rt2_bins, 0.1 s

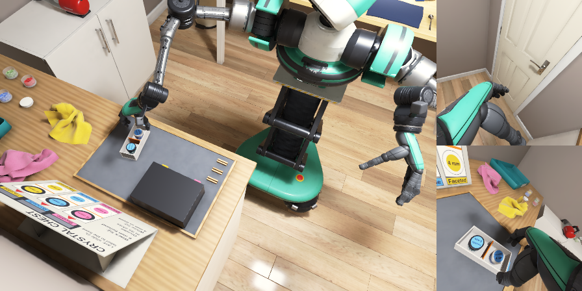R 519 -502 76, -1 0 -100, 20 -98 0, 66, tips 15 6 124, 24 87 125, 6 87 125, -10 40 66, -22 39 59. L 499 280 294, 66 -37 -65, -36 -92 17, 96, tips 15 12 123, 21 -106 124, 4 -106 125, -13 -107 122, -28 -104 102. Base. Camera 963 56 976, -47 -24 -85, -45 89 0

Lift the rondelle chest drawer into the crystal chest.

0 128 128 127 128 128 128 81 128 128 128 128 128 128 128 128 128 128 128 128 128 128 128 128 128 128 128 128 128 0 128 128 128 128 128 128 128 128 128 128 128 128 128 128 128 128 128 128
